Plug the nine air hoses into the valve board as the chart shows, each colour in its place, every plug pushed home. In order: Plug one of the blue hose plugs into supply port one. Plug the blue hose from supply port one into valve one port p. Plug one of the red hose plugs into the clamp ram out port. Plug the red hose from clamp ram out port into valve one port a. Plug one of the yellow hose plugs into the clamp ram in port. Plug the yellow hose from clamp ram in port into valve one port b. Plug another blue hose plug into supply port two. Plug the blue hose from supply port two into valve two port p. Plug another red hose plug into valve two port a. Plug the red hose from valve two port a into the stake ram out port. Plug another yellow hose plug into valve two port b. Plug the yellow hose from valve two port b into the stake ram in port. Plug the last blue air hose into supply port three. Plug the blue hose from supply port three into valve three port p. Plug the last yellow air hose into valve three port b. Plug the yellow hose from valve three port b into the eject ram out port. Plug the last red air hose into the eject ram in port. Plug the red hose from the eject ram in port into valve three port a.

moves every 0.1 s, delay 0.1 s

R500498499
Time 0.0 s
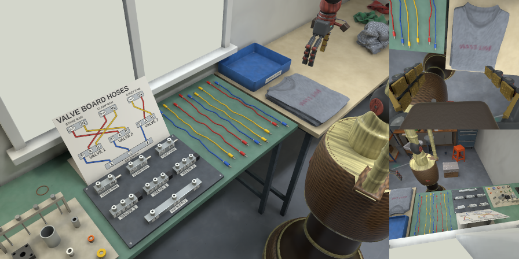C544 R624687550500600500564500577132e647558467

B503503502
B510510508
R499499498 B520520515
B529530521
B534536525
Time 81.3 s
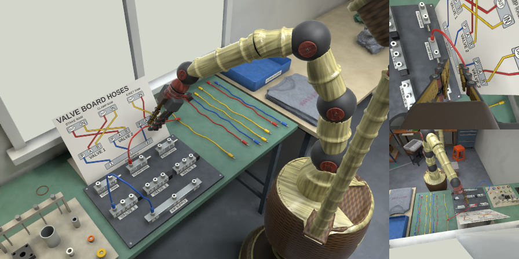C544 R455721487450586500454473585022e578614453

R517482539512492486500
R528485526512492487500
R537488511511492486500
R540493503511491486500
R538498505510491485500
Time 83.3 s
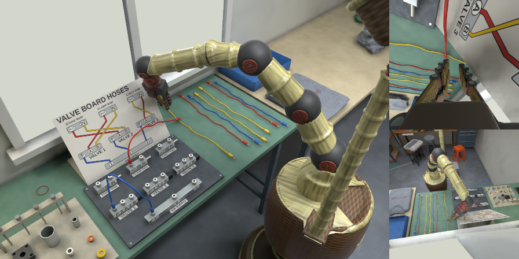C544 R462732529516592536408500540022e544636467

R522499507495504503500
R530515513494505504500
R526529515493505504500
R516536511493505503500
R508536507495504502500
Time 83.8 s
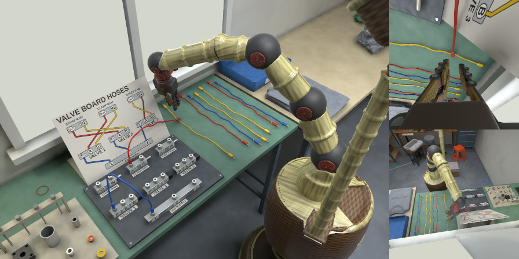C544 R472737533513595527411499546022e551632470

R505530505497503501500
R504515503
R503503501
R501497500
R501498500
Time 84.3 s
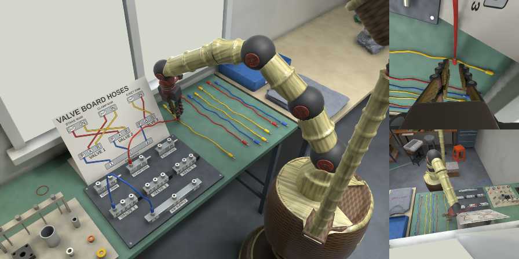C544 R474749535513597521414500550022e549636475

R501500501
R502506502
R502513503501499500500
R503517504
R503516504
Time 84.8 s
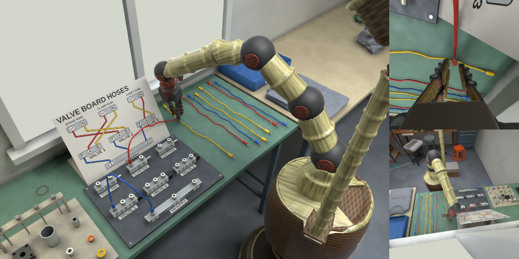C544 R474752536513597522413500550022e548637475

R503512503
R503507502
R502502501
hold
hold
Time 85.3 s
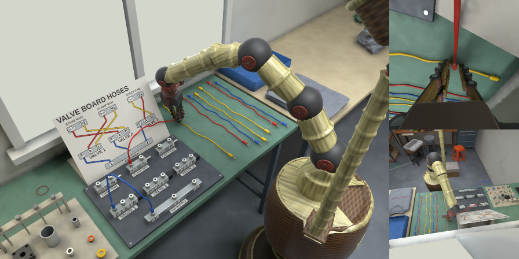C544 R475759537513597522413500549022e547639477

R501498500500500500478
hold
hold
hold
hold
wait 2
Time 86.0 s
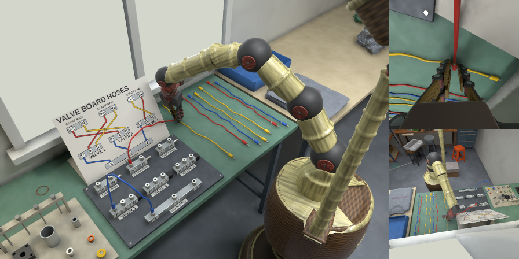C544 R475758537513597522413500549016e547639477

hold
hold
hold
hold
hold
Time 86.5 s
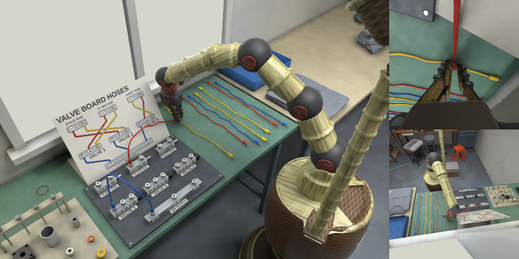C544 R475758537513597522413500549012e547639477

R501482499499501502500
R501465497498502504500
R500450492496503507500
R498448485494504509500
R493449476493505510500
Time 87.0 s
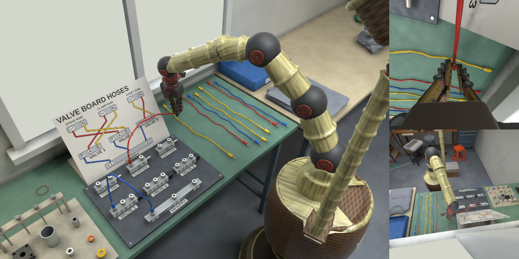C544 R475747536508598519414497552012e552633475

R490454468492506510500
R487461460492506510500
R485468454492506510500
R483475450492505510500
R483480448491505511500
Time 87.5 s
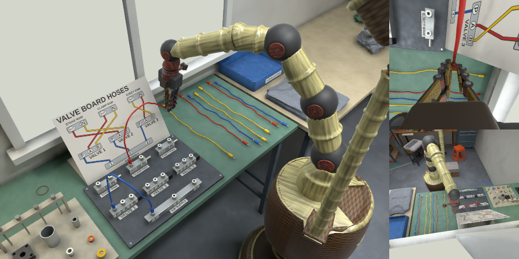C544 R469725518491599508422488561012e563622466

R482486446490505511500
R482489446490505510500
R482492445491505510500
R482495445491505510500
R483497444490505510500
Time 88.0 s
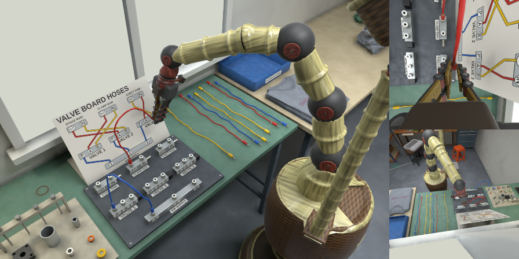C544 R458718487471596494431484571012e570617457

R483499444489505509500
R484501444490505509500
R484502444490505510500
R485505444489505509500
R484506445489504509500
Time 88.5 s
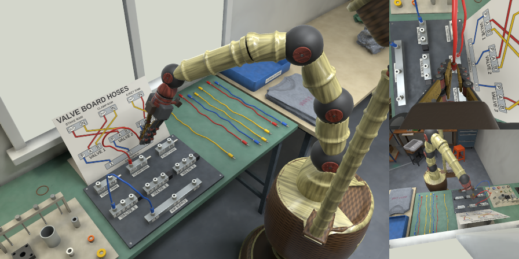C544 R448719458455588482441486580012e573615449

R484510446489504509500
R485512446489504509500
R486516446489504509500
R486519448489504509500
R488525455490503508500
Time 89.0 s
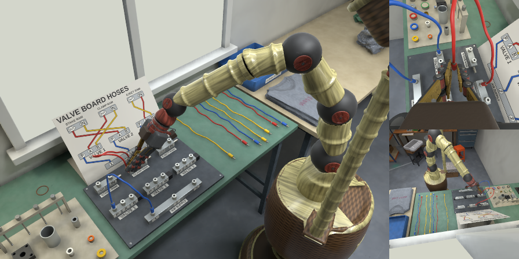C544 R440726430441576471449493586012e571618443

R491529464491503507500
R494530476493502505500
R498527487
R500516495
hold
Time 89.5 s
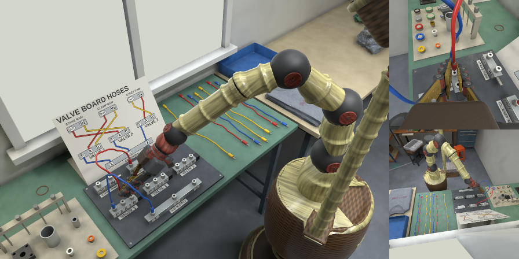C544 R435740416434567466453499588012e564628439

hold
hold
hold
hold
hold
hold
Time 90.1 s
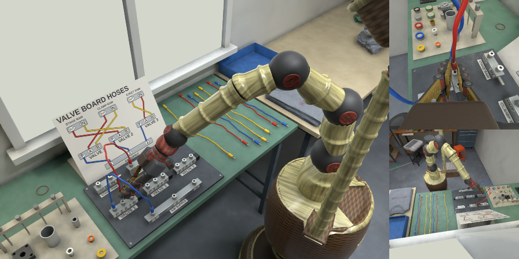C544 R435741416434567466453499588012e564629439

R501503501
R500508501
R500508501
R501504500
R501502500
R502503500
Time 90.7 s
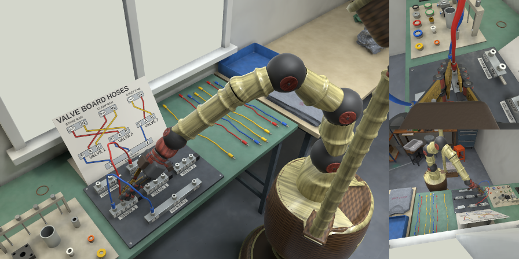C544 R435744416434567465453499588012e562631439

hold
R502501500
hold
hold
hold
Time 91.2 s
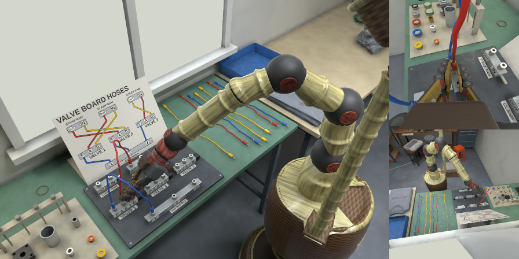C544 R435745416434567466453499588012e562632439

hold
R502504500
R502510500
R503514500
R503514500
R503513500
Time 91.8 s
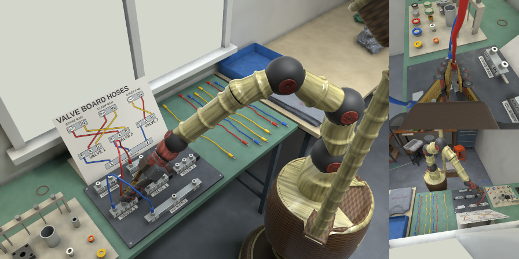C544 R435747416433566465453499588012e561634439

hold
hold
hold
hold
R503503500
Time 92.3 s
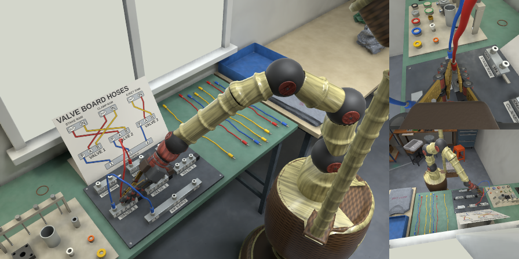C544 R435748416433565465453499588012e561635439

R502498500501500497514
R502497500500500498510
hold
hold
hold
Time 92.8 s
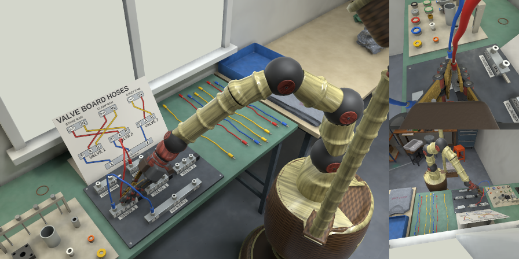C544 R435748416434567465453500588016e561634439

hold
R503496501
R512487506
R522477511500500499500
R530467516496502494500
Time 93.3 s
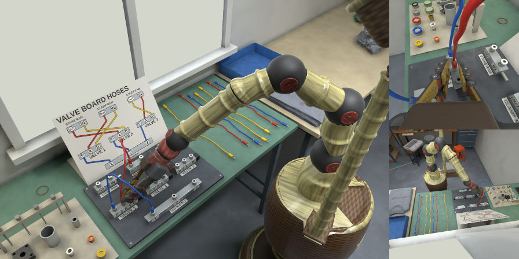C544 R438745418434567465453500588022e563632439

R533466519492504488500
R535470522490506485500
R537477524490507483500
R539483527490507483500
R540490530491507482500
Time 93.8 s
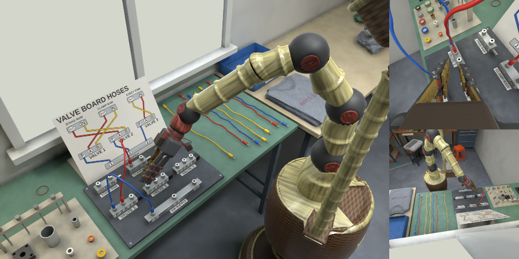C544 R455731428446574460464522591022e576618443

R540497532491507482500
R539500533492507482500
R538502533492508482500
R538502533493508482500
R539503533493508482500
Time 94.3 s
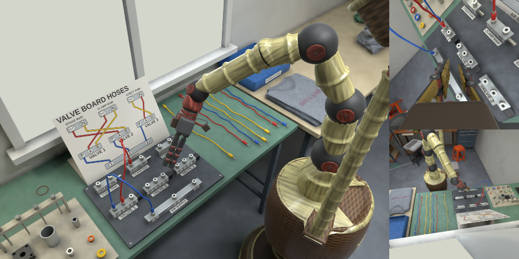C544 R475730445464581454486544589022e582614449

R539502533494508482500
R538502533494508482500
R538502533495508481500
R538503534495508481500
R538504533496508481500
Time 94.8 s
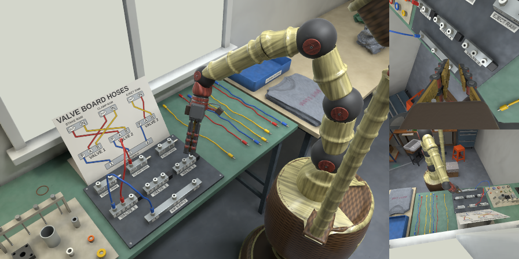C544 R494731461483584449514553583022e583614455

R538506533496508481500
R537506533497508481500
R537508533497508481500
R537511532498508481500
R537515530498508481500
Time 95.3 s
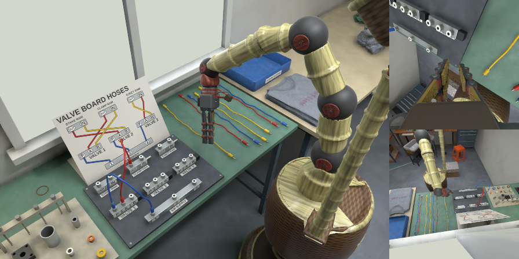C544 R513735478502583444543550575022e581616464

R536518528499508481500
R535526522499507481500
R531532514499507481500
R523535504500506484500
R516532496501504488500
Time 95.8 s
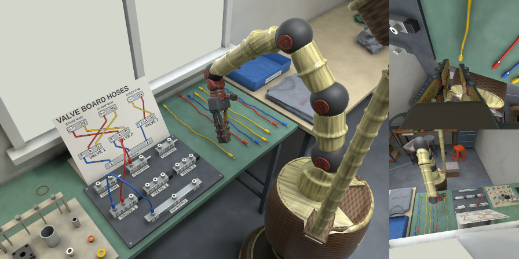C544 R530748489520577440567534566022e574623477

R509520494501502493500
hold
hold
hold
R502504496
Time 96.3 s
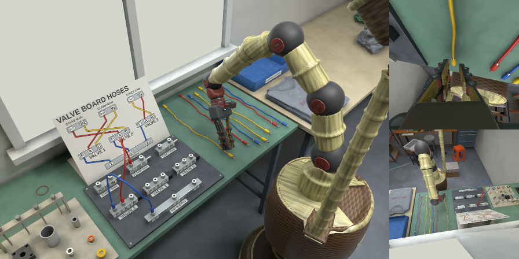C544 R533755488525576440571527564022e570627480

R503509492
R504511490500499500500
R504509491
R504506493
R503503496
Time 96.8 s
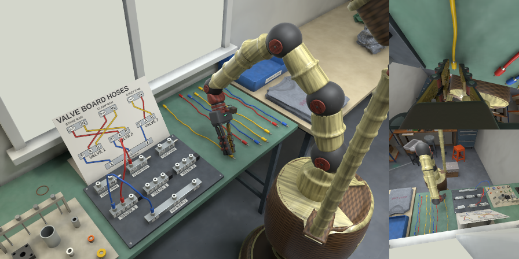C544 R534760484526576440571527565022e568628480

hold
hold
R501499500500500501478
hold
hold
hold
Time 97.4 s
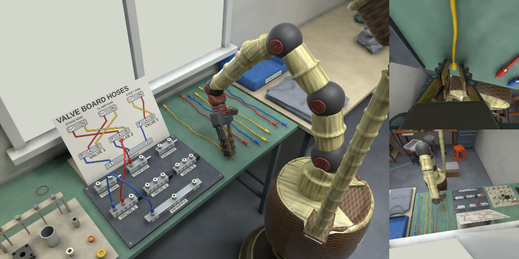C544 R534761483525576440571528565022e568628480

hold
hold
hold
hold
hold
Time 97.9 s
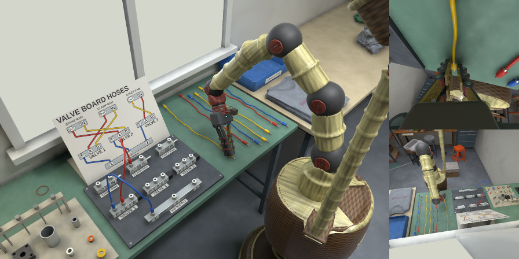C544 R534761483525576440571528565013e568628480

hold
hold
hold
R501483498502500502500
R501465496505501504500
